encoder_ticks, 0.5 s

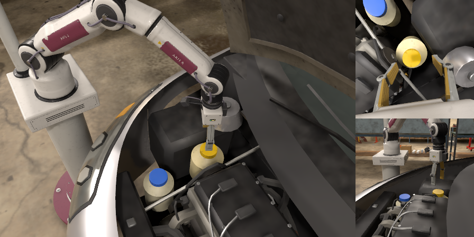R joints 53 50 74 3 55 157, 404 -498 424, 4 2 -100, 53 85 4, 94. Camera -58 -956 1229, 39 54 -75, 83 -55 3
2656,2617,2895,2084,2671,3833,94

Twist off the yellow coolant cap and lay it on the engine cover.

2659,2663,2890,2085,2624,3921,94
